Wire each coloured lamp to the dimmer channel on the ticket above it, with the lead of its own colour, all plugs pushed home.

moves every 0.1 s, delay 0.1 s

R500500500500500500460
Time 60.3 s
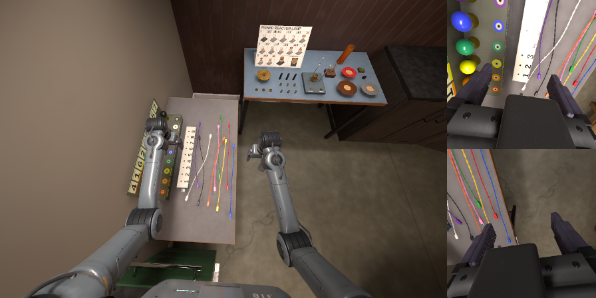C568 R543694308500600500600500495094e557651220 L431699327500600500600500495094e435647236 E503567

R503501502501499499460 L499501499501500500500
R509502506503496496460 L497504498502500501500
R516503510505493493500 L495507496504500502500
R522504515507491491460 L492508495506500502500
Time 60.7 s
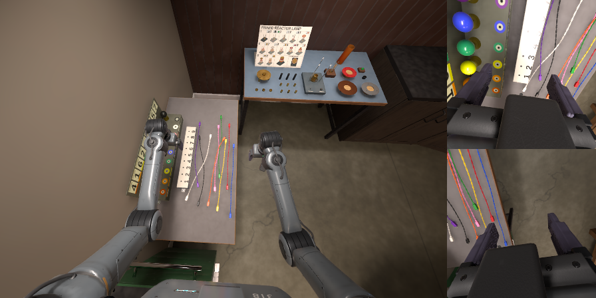C568 R546694310504600503600496500077e559651220 L431700326499600502600501495094e435648235 E503567

R525505517508489490460 L490508494507500503500
R526504516508488490470 L490508494508500503500
R525504515508487490500 L491508493508500503500
R525505514507487490500 L492507492507500503500
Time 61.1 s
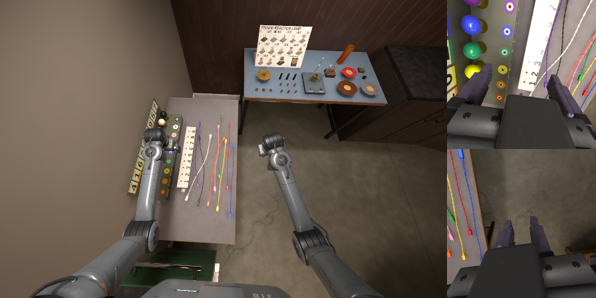C568 R557696318518597517597480515025e570650221 L426704324495599514600506496094e433651227 E503567

R526505513506487490500 L492505492507501503500
R526504512506487490500 L492504493508501502500
R526505510505486490500 L493503492508501502500
R526505509504485490500 L493502491508501503500
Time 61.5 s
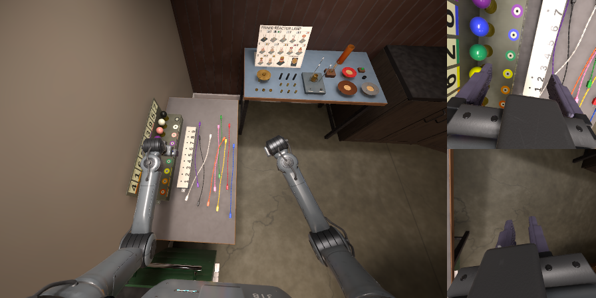C568 R568699323528591531587463532025e583648221 L423706320491596525599510496094e431653217 E503567

R527506507503485490500 L494501491508501503500
R528507505502486491500 L495499491509502502500
R529507503501486491500 L496497490509502502500
R531508500500485491500 L497497489509502502500
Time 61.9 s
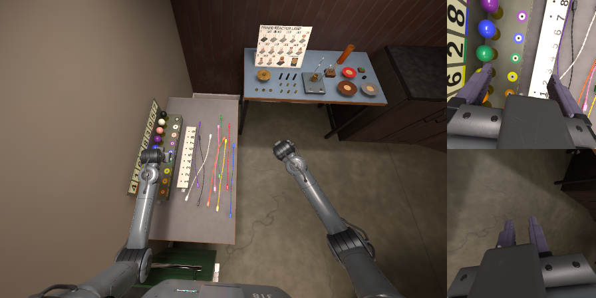C568 R581702326533585541571449548025e595643221 L420706316488592538599515495094e429654206 E503567

R533509497499484492500 L498495489509503502500
R535510493498484492500 L499494489509503502500
R537511490497485492500 L500492489509503501500
R540511487495486492500 L502491488509504501500
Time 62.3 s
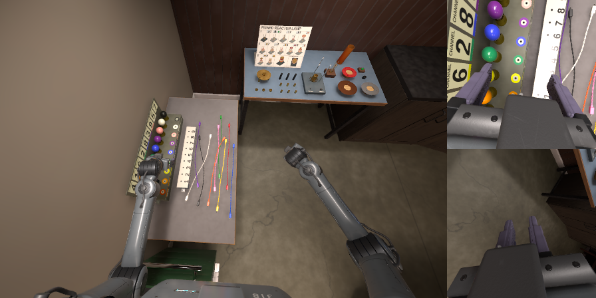C568 R596706324533582547550442564025e607638217 L420703311487585551598519493094e427654194 E503567

R543510483494486492500 L504489487510504501500
R544509479493487493500 L505488487510504500500
R544508476492488494500 L506487487509504500500
R543507475492490495500 L506486488508503500500
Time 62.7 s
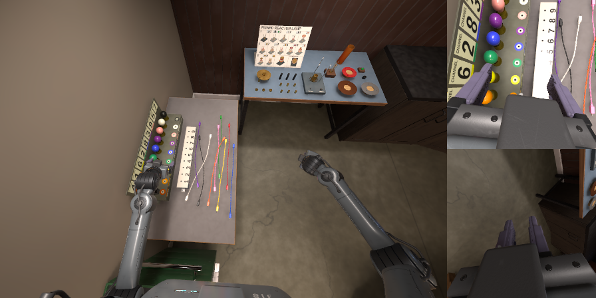C568 R615710316533582546529445578025e617631212 L421698305490577563597521490094e428652181 E503567

R543506473492491495500 L507486489508504500500
R542504471492492496500 L507486489508504499500
R541502470491493497500 L508486489507504499500
R541501468491495497500 L509486489507504499500
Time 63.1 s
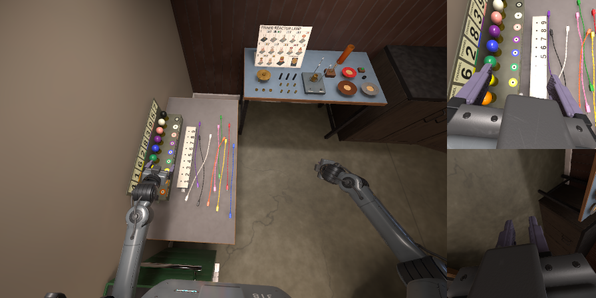C568 R634713304533586540513454588025e626622206 L425692300494569572597522487094e428648171 E503567

R540498468491496497500 L509485489507504499500
R539497466491496498500 L509485489506503499500
R538496466491497499500 L509485490506503499500
R537494464491497499500 L510485490506504498500
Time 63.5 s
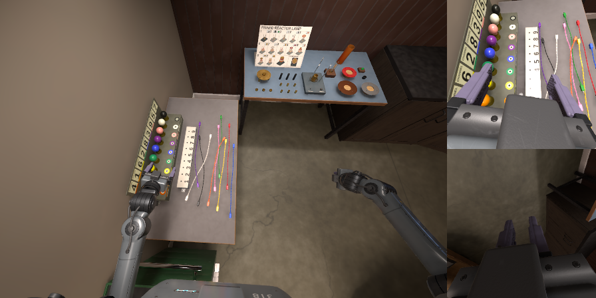C568 R652712289534589530506466594025e633613201 L429685295499561579596522484094e427644162 E503567

R536493463492498499500 L509484489506504498500
R535492463492499499500 L509484489506503498500
R533490462491500499500 L510484490506503498500
R532487462492500500500 L510484491506504498500
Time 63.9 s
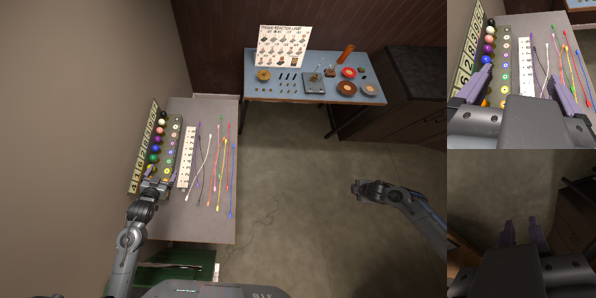C568 R668708272534592519503479598025e639602197 L433678290505554584596521481094e426640155 E503567

R531487461492500500500 L510483490505504498500
R530486460492501500500 L510483489505503498500
R529484460492502500500 L510483490505503497500
R528483460492502500500 L511483490505504497500
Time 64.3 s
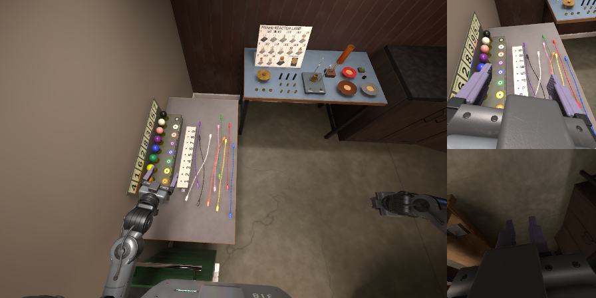C568 R682702255535594508504491599025e643589195 L438670286512546588595519477094e425635148 E503567

R523485465494502501500 L509485492505503498500
R516488473495502501500 L507489494503502498500
R509492484 L504493496502501499500
R503497494
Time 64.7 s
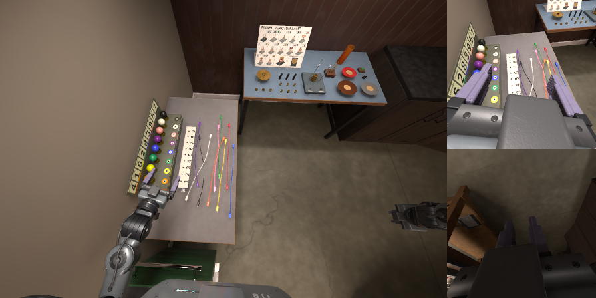C568 R691696241534594498507499600025e645576197 L441664282517541590595517474094e424631144 E503567

hold
hold
R500500500
B500500504
B501499515
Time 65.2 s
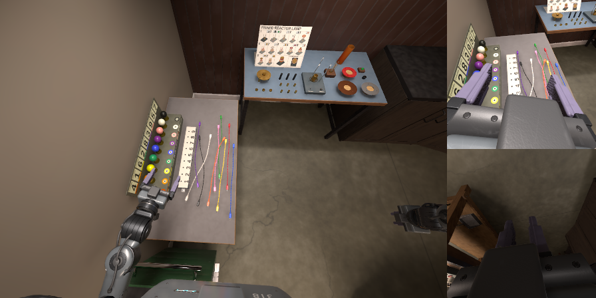C568 R692696240534594498507500600025e645574197 L441664282517540590595518475094e425630143 E503567

B503498529
B504498543
B505498554
B506497563
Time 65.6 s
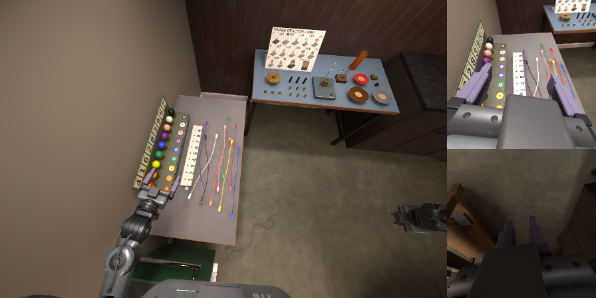C568 R692693249534594499505500600025e646571206 L441662287515540590595518476094e426628148 E503567

B507497568
B507497571
B506497570
B506497566
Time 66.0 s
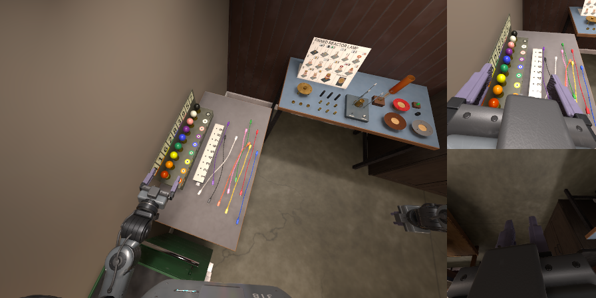C567 R694689252534594499504500600025e649568208 L443658288514540590596518477094e429624149 E503567

B505497559
B504498549
B503498537
L500500500 B502499523
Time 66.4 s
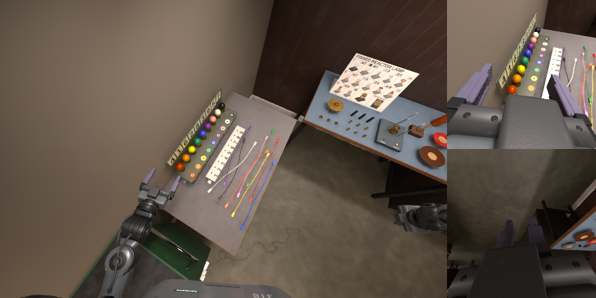C567 R690692252534594498505500600025e644570209 L439660291515540590595518476094e424626152 E503567

B501500510
B501499508
B501498519
B502497534
